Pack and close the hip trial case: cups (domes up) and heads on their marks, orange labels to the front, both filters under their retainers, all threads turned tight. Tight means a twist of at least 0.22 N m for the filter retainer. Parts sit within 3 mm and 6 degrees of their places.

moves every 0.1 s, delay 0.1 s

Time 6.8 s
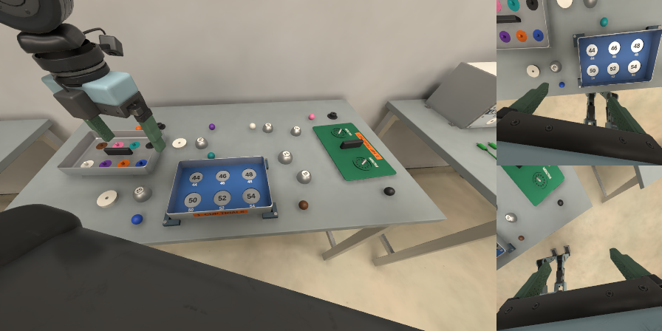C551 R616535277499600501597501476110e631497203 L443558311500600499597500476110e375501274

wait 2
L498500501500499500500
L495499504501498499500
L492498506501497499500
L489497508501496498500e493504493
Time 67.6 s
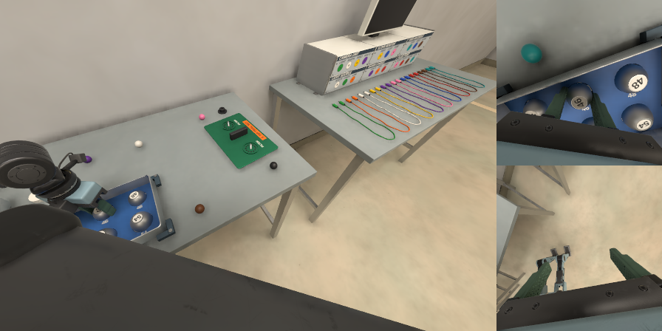C551 R616535277499600501597501476110e630497204 L396614298501600499600499495043e353533239

L501499500500499500500
L502500499500498500500
L502501499
L500502500
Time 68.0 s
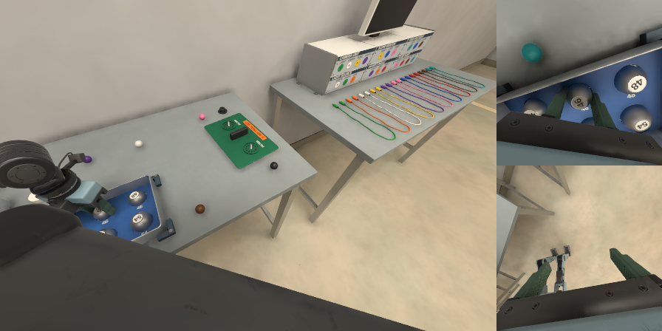C551 R616535277499600501597501476110e631497203 L397614297501600499600499497043e354533239

L500503500
hold
L500502500
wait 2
L500502501
L501502502
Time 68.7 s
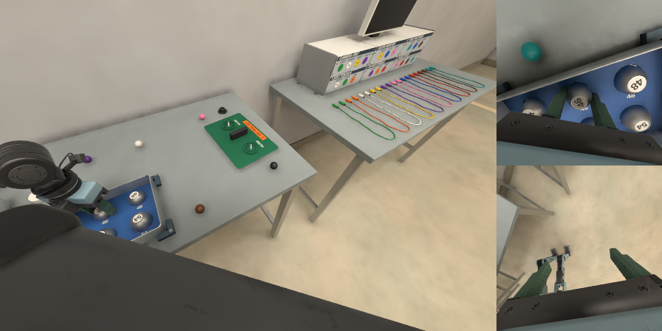C551 R616535277499600501597501476110e631497204 L397614297500600499600500498043e354533239

hold
L501502502
L501502503
L502502503
L503502503
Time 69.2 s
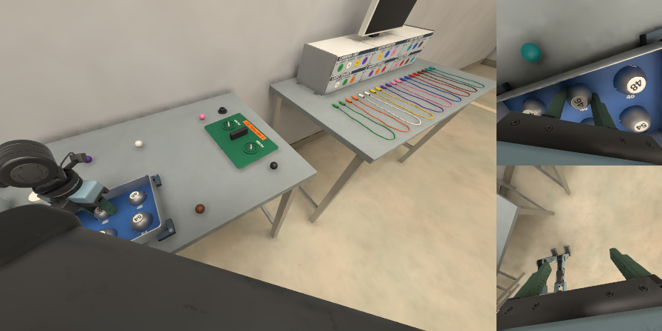C551 R616535277499600501597501476110e631497204 L397614298500600499600500498043e354533240

L504501503
L504502503
L505502503
L505502501
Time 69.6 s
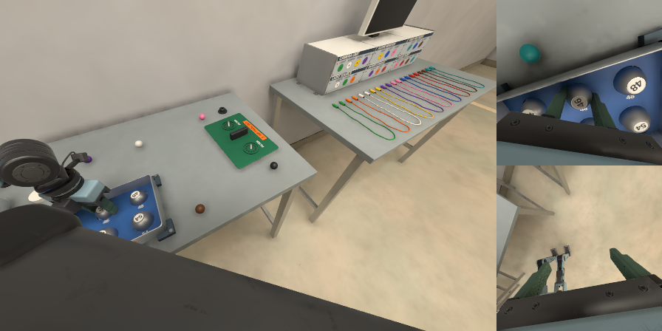C551 R616535277499600501597501476110e631497204 L398614298500600499600500498043e354534241

L505501500
L503500499
L502499499
L500498499500499499500
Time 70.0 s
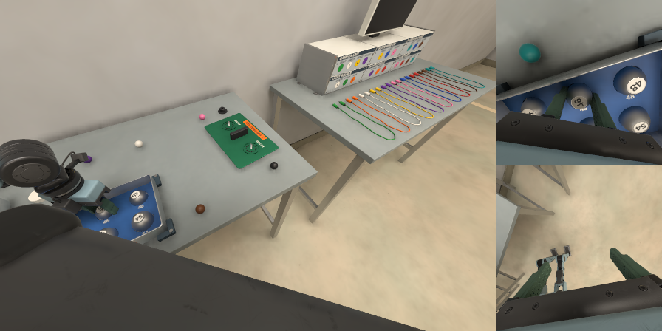C551 R616535277499600500597501476110e631497203 L398614298500600499600500498043e354533240

L500499499
L500501500
L500502500
L500502500
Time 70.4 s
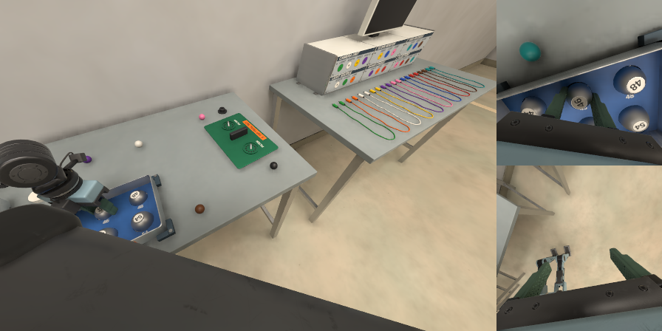C551 R616535277499600501597501476110e631497204 L398614298501600499600499499043e354533240

L500503500
L500502500500499500500
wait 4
L501502499
L501502498
hold
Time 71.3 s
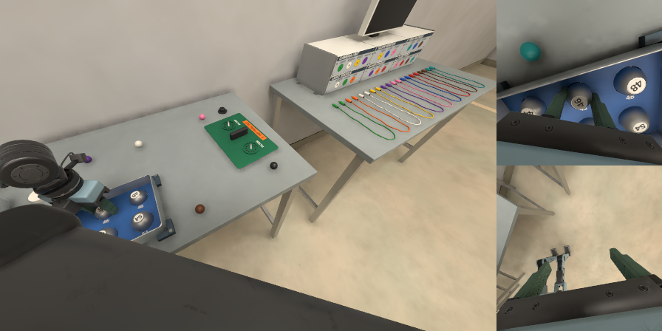C551 R616535277499600501597501476110e631497204 L398614298500600499600500500043e354533240

L502502497
L502502496
L502502495
L502502495
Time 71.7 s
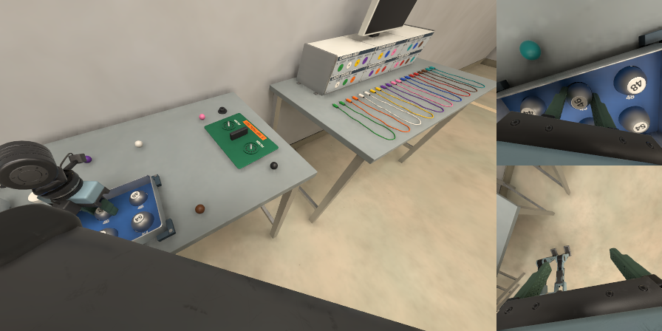C551 R616535277499600500597501476110e631497203 L398614297500600500600500500043e354533240

L502502494
L502503495
L502502496
L501502498
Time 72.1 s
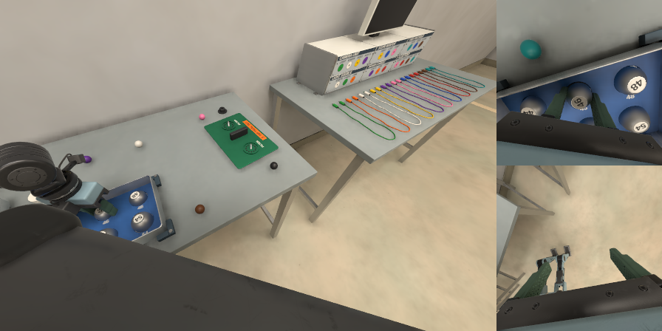C551 R616535277499600500597501476110e631497203 L398614297500600501600500500043e354532239

L500503499
L500502500
L499502501
hold
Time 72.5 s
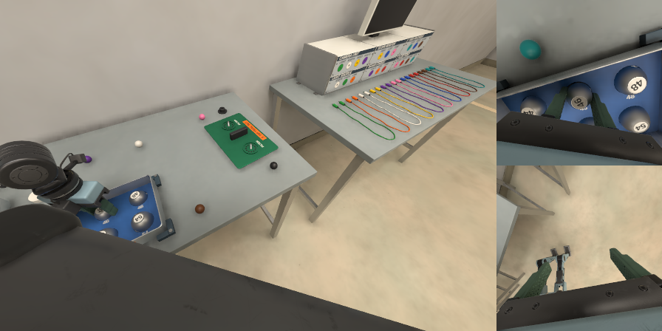C551 R616535277499600501597501476110e631497204 L398614297500600499600500500043e354533240

L499502501
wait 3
L499502499
L498502499
L497502498
hold
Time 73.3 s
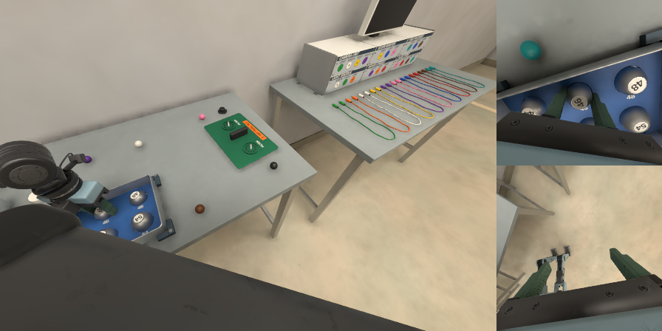C551 R616535277499600501597501476110e631497204 L398614297500600499600500500043e354533240

L498503498
L497503498
L496502498
L495502497
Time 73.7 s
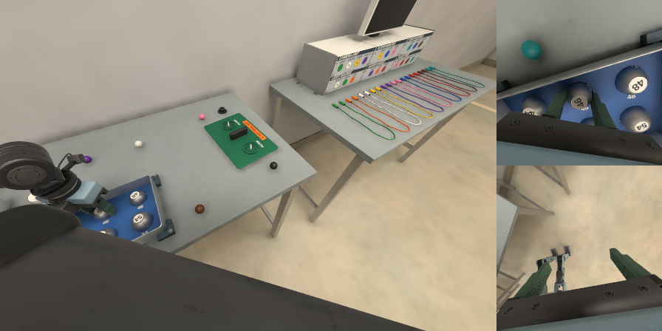C551 R616535277499600501597501476110e630497203 L397614297501600500600499500043e354532239

L495503498
hold
L496503499
L496502499
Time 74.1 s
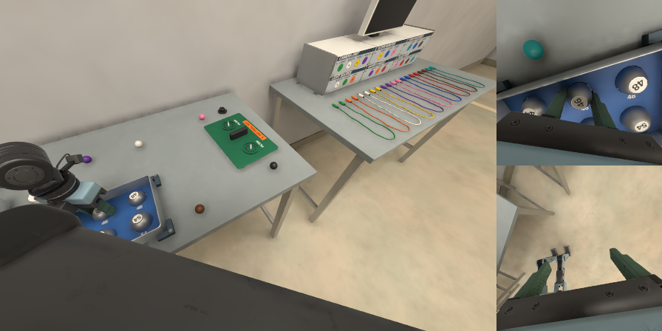C551 R616535277499600501597501476110e630497204 L396614297501600500600499500043e353532238

L497502500
L498503500
L499503501
L500502501
L501502500
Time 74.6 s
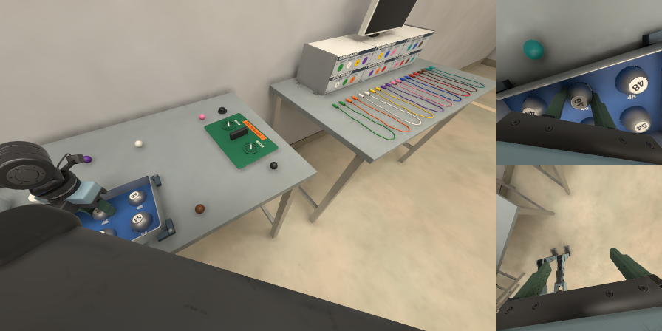C551 R616535277499600501597501476110e630497204 L397614297501600499600499500043e354532239

hold
hold
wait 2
L499502501
L499502502
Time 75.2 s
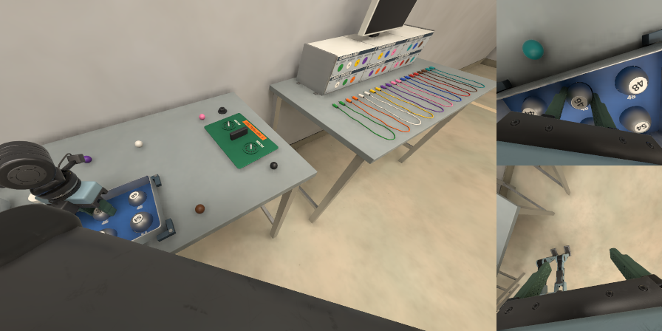C551 R616535277499600501597501476110e631497204 L397614297500600499600500500043e354532239

L499503502
L499502502
L499502503
hold
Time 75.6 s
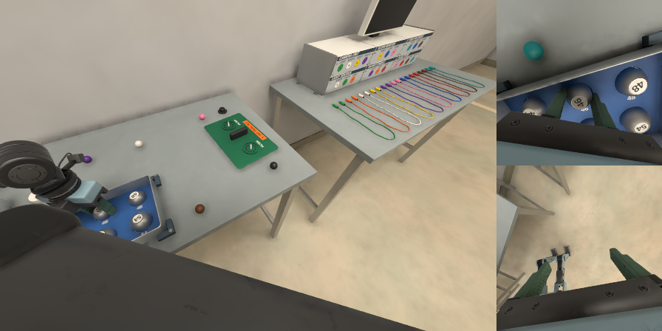C551 R616535277499600501597501476110e631497204 L397614298500600499600500500043e354532240

L498502504
L498502505
L499502505
hold
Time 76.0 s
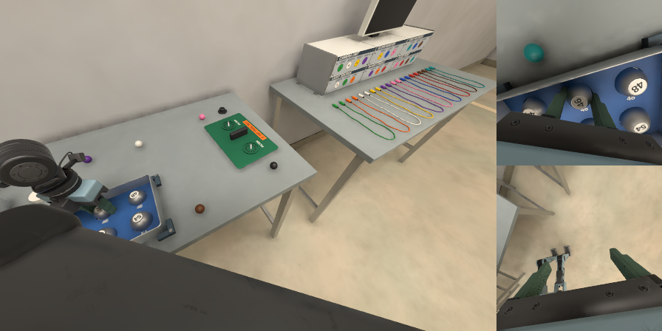C551 R616535277499600501597501476110e631497204 L396614298500600499600500500043e354533240

L500502504
L501502504
L502502505
L502502504
L502502503
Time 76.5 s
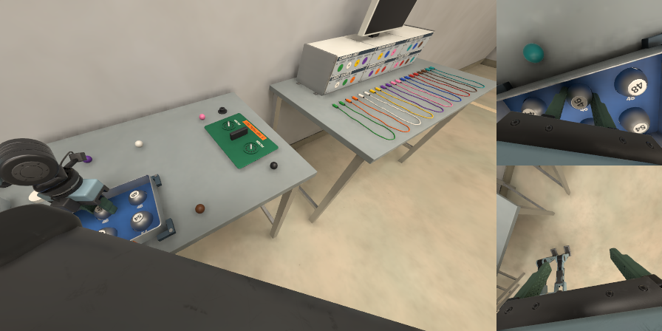C551 R616535277499600501597501476110e631497204 L397614299500600498600500500043e354533241

L500502501
L500502500
L500501499
L500502498
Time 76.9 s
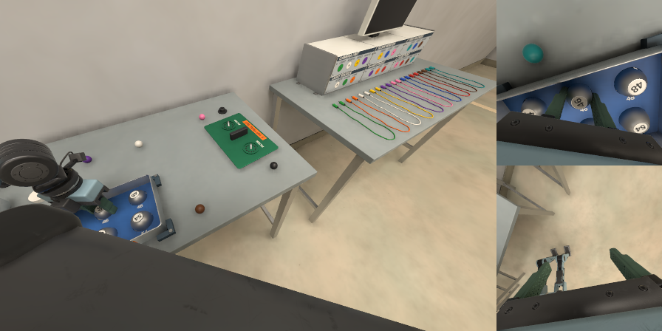C551 R616535277499600501597501476110e631497204 L397614298500600499600500500043e354533240

L499502498
hold
hold
L500502500
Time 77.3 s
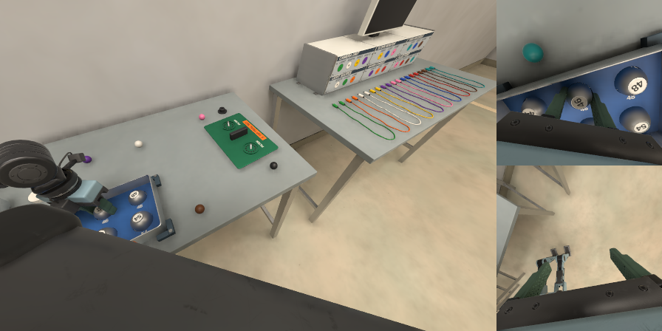C551 R616535277499600501597501476110e631497204 L397614298500600499600500500043e354532240

L501502500
L502502500
L502502500
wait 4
L501502499
L501503499500501499500
L501505499
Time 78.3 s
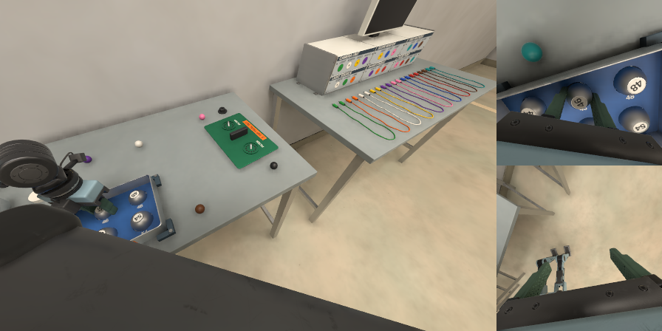C551 R616535277499600501597501476110e631497204 L397614298500600499600500500043e354533240

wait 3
L500502500
L500500500
L500501501500500499500
L500503501
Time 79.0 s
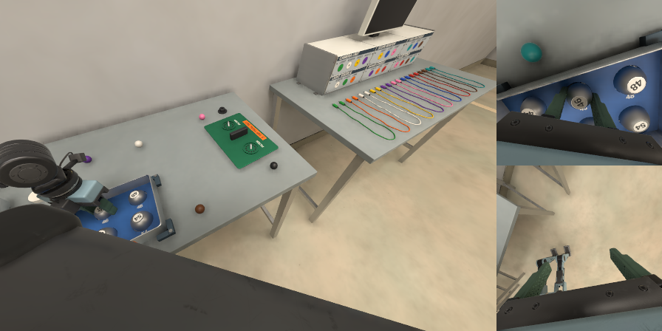C551 R616535277499600500597501476110e631497204 L397614298501600499600499499043e354532240

L500504500
hold
hold
L500500501500500500500
hold
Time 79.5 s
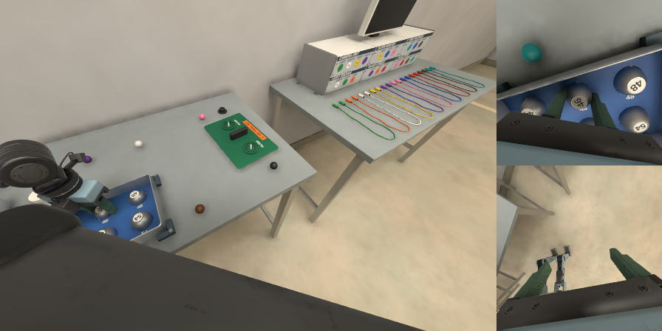C551 R616535277499600501597501476110e631497204 L397614298500600499600500500043e354532240

hold
L500500500
L500500500500500500510
hold
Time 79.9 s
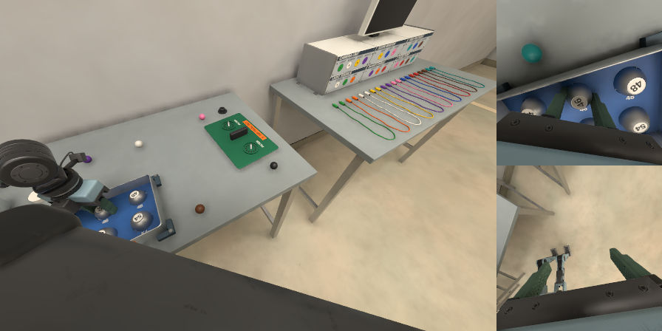C551 R616535277499600501597501476110e631497204 L397614298500600499600500500044e354532240

hold
hold
L500494500500500499500
L501486500
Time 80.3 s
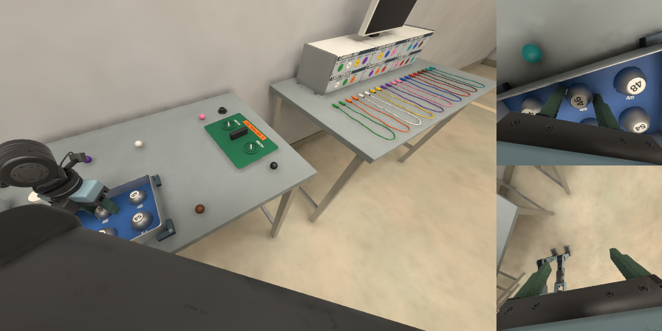C551 R616535277499600501597501476110e631497204 L397614298501600499600499499053e354532240

L507472501
L517462505500500500497
L534471512
L549487517
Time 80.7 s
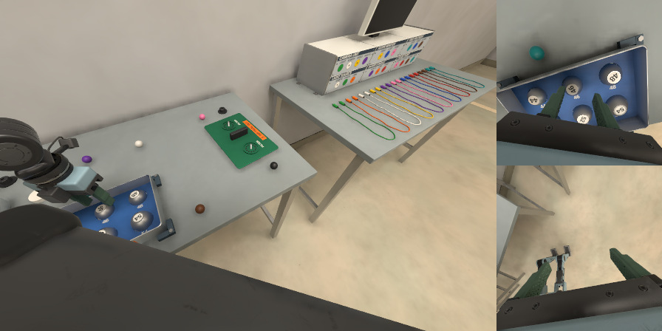C551 R616535277499600501597501476110e631497204 L402601300501600500600499500050e354532240

L557496520
L558499520
L558499520
L558499520500500499497e535522561
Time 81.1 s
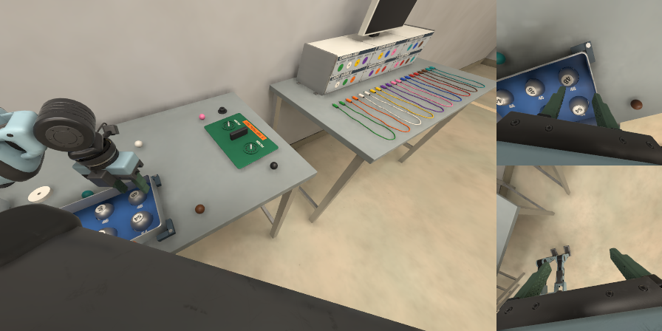C551 R616535277499600500597501476110e631497204 L427599308501600499600499500050e359543264

L557500519
L557500519
L557500519
L558499520
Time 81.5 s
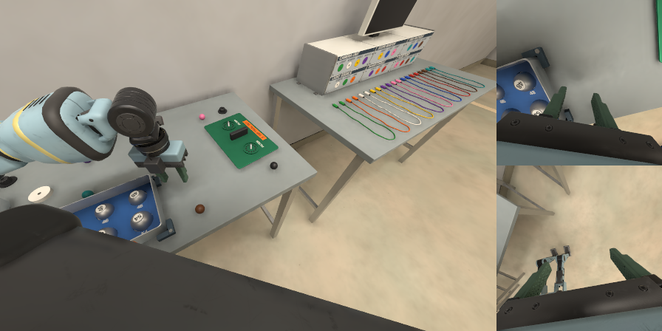C551 R616535277499600500597501476110e631497204 L451599317501600499600499500047e376552289

L558499519e553506537
L557500519500500500496e554503532
L557500519e556502527
L558500519
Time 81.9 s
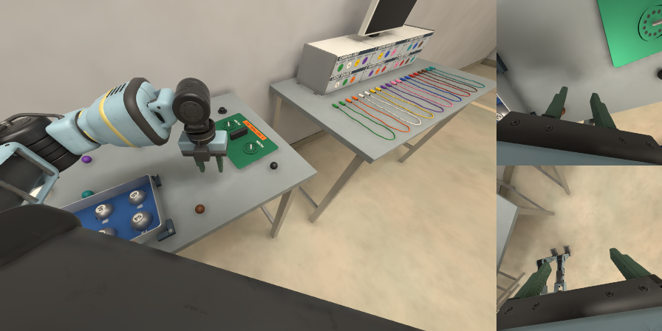C551 R616535277499600500597501476110e631497204 L476599326501600498600499500043e399555306

L557498520
L557499520
L557500519
L557500519501500499496
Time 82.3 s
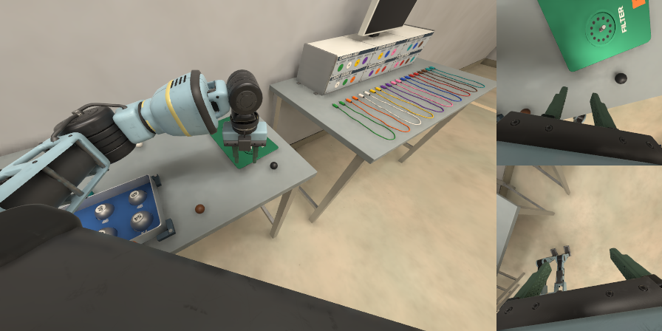C551 R616535277499600500597501476110e631497204 L502598334501600498600499500043e424555314

L553501519
L547505517e550492496
L530510511
L512514506
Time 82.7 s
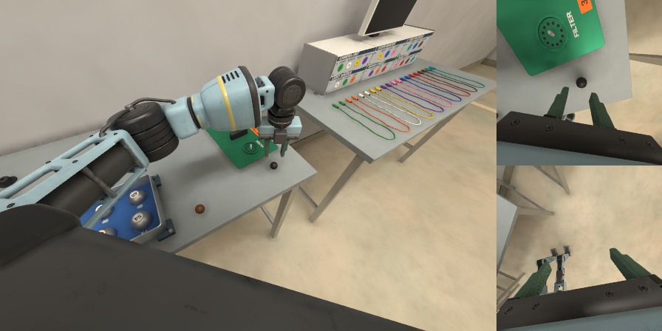C551 R616535277499600501597501476110e630497204 L523600342501600499600499500039e449553315

L502511503
hold
hold
hold
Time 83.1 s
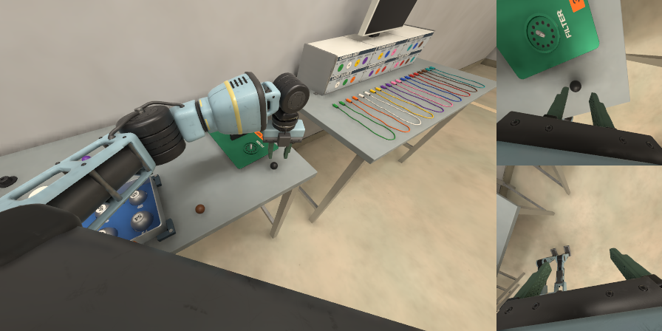C551 R616535277499600500597501476110e631497204 L525603343502600499600498500039e453554314

L498506499
L496513497
L496522497
L496526497
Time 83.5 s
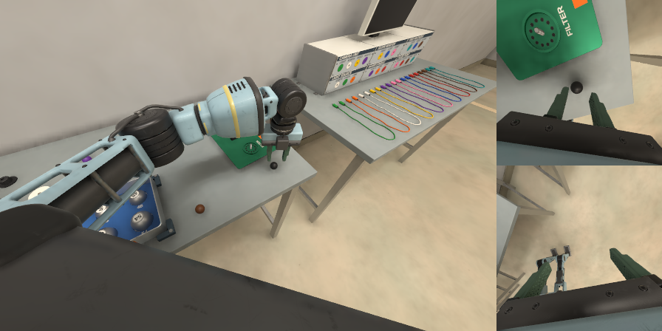C551 R616535277499600501597501476110e631497204 L524607342502600499600498500039e452556314

L497522499500500501500
L499514500
L501507500
hold
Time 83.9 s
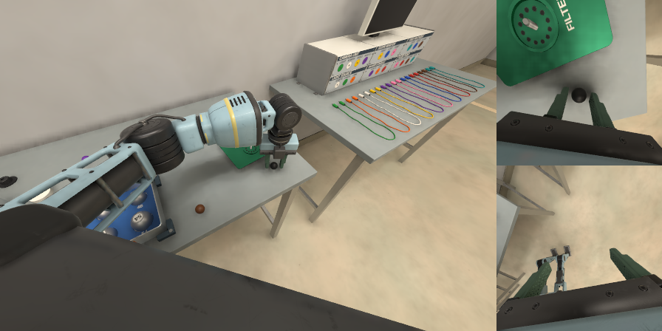C551 R616535277499600501597501476110e631497204 L523615341501600499600499500039e451560313

hold
L499500500500500500460
hold
L500500500
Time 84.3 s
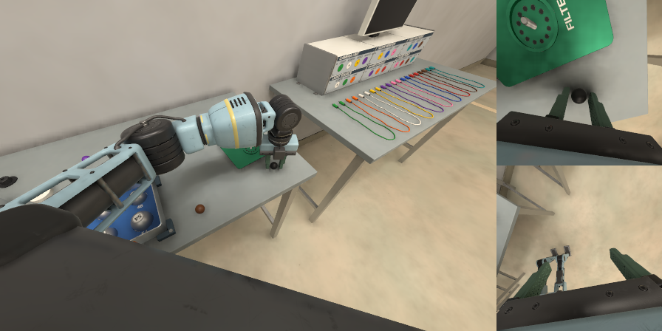C551 R616535277499600501597501476110e631497204 L523616341501600499600499500028e451561313

hold
hold
hold
L500492500
L499481500
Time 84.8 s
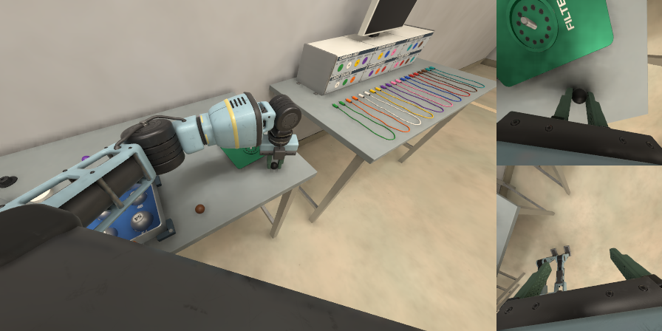C551 R616535277499600501597501476110e631497204 L523615341501600499600499500026e451561313

L497465499e494481505
L492454498
L477453495
L460462492
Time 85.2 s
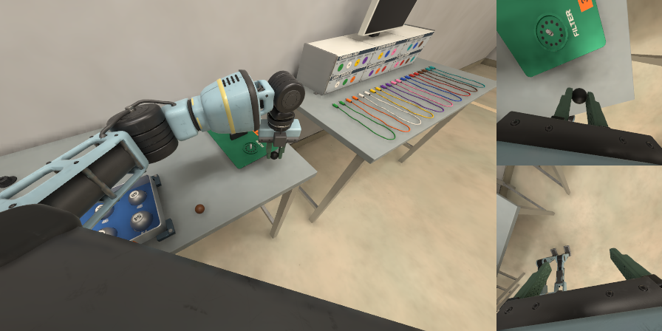C551 R616535277499600500597501476110e631497203 L522602341501600500600499500026e449554315

L447478489
L441492488e441500498
L439500488
L439501488
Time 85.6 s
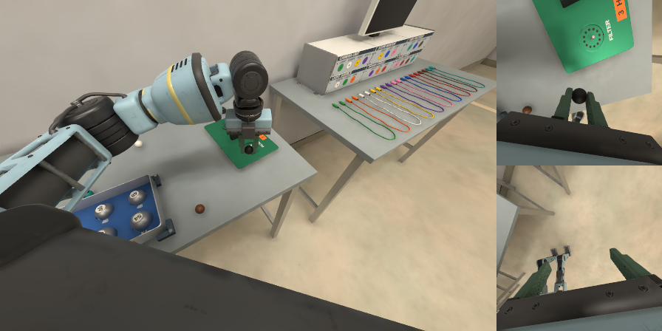C551 R616535277499600501597501476110e631497203 L498591336501600500600499500026e428551315

L438502487
L439501487
L438501487e441497473
L438502488e442494468
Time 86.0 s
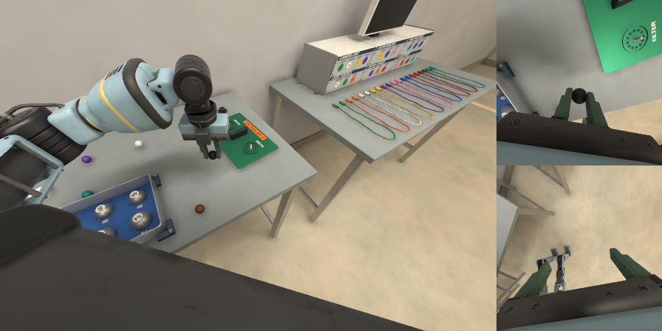C551 R616535277499600501597501476110e631497203 L471591330501600500600499500026e402552308

L438502488
L439501487
L440500488
L440500488500500500500
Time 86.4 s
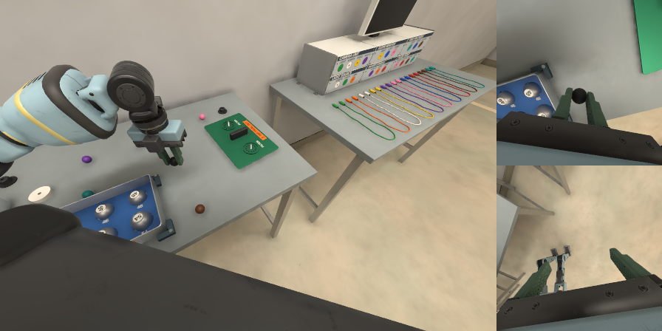C551 R616535277499600501597501476110e631497203 L444591325501600499600499500026e379550292

L440501488
L439501488
L439500487
L440500488
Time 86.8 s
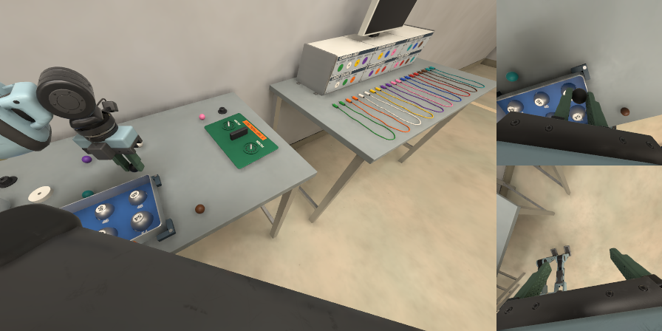C551 R616535277499600501597501476110e631497204 L421592320501600500600499500026e362544270

L440500488
L439500488e488485453
L439500488e493487458
L439501488e496487463
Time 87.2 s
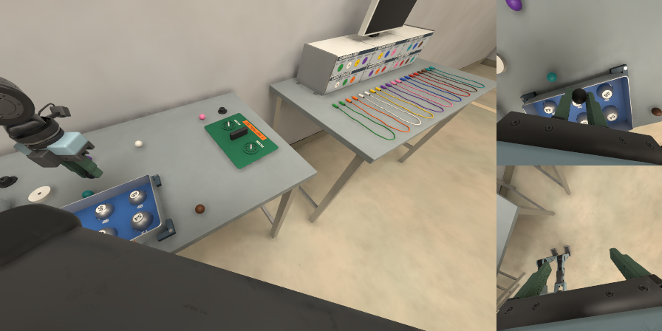C551 R616535277499600501597501476110e631497204 L392591314502600500600498500026e355536248

L439501487e498488466
L441500488e500490474
L440500488e500494477
L440500488
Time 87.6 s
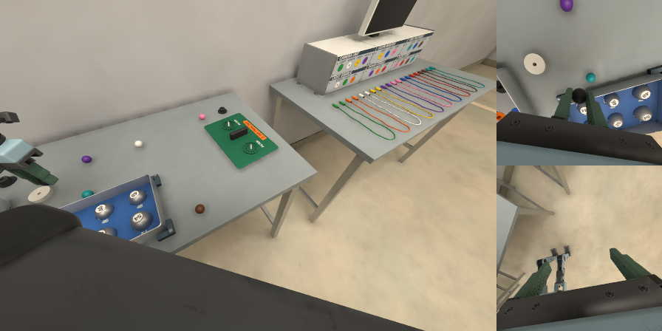C551 R616535277499600500597501476110e631497204 L365592308501600499600499500026e354530233

L439501488
L440501487
L440500487
L441501488e500503503
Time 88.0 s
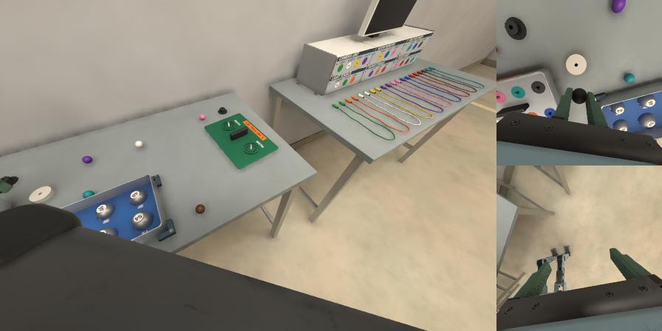C551 R616536278499600500597501476110e631497204 L338592303502600499600498500026e354529228

L445503489e499506509
L450506491e499509512
L467510494e499505511
L486514498e499505507
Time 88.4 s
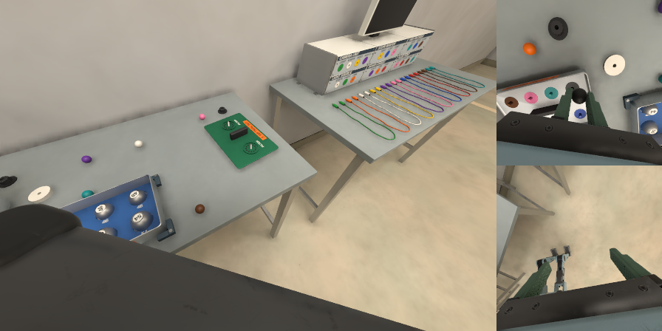C551 R616535277499600501597501476110e631497203 L315593298502600500600498500026e354531231

L497510500e499502504
hold
hold
hold
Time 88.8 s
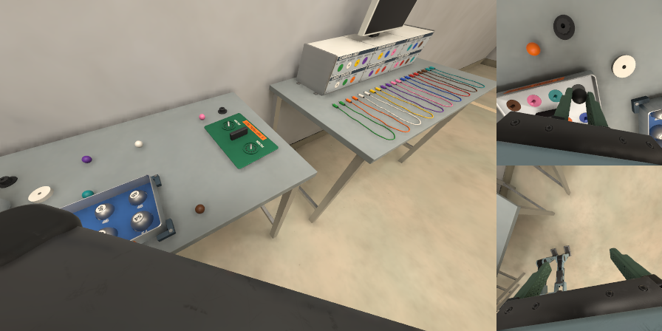C551 R616535277499600501597501476110e631497204 L313597297501600499600499500026e354532233

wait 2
L501497494
L501494488
L501496484
L502501485
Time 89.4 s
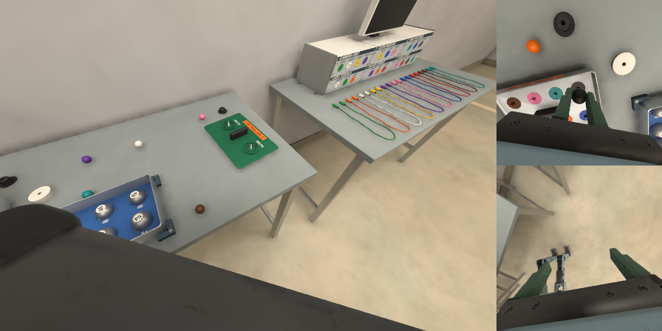C551 R616535277499600500597501476110e631497203 L314596295501600499600499500026e354531230

L501503491
hold
L500500500
hold
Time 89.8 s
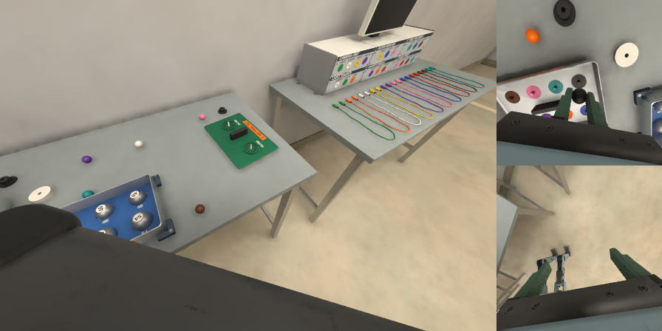C551 R616535277499600501597501476110e631497204 L314596291501600499600499500026e354530226

L500501499
L500506499
L500513500
L500522500
L500528500500500501500
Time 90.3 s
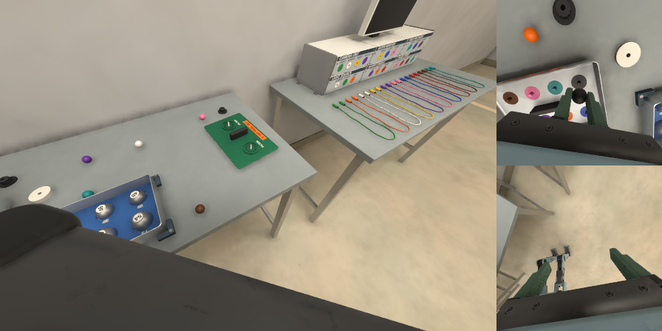C551 R616535277499600501597501476110e631497204 L314599291501600499600499500026e354530226

L500525500
L500519500
L500514500
L500511500
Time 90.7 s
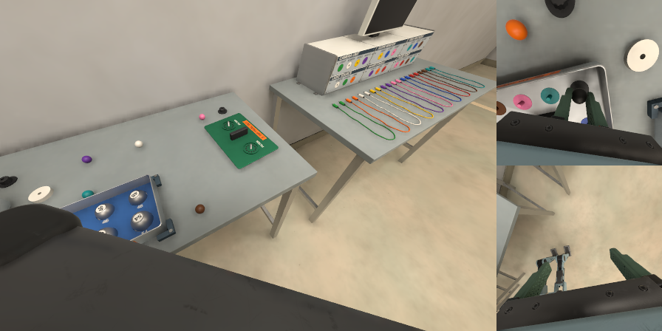C551 R616535277499600501597501476110e631497204 L314610290500600499600500500026e354532228

hold
hold
L500500500
hold
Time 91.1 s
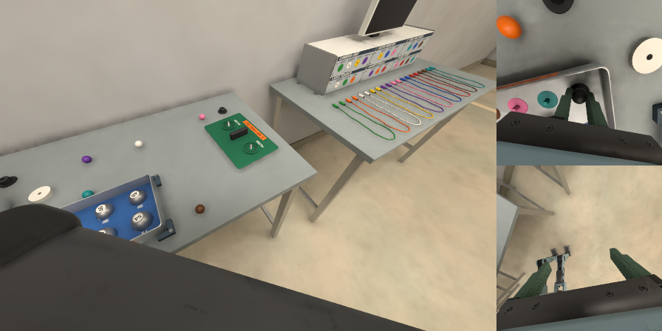C551 R616535277499600501597501476110e631497204 L314612290500600499600500500026e354533229

L500500500500500500510
L500500500500500500509
hold
L500500500
L500499500
L500494500
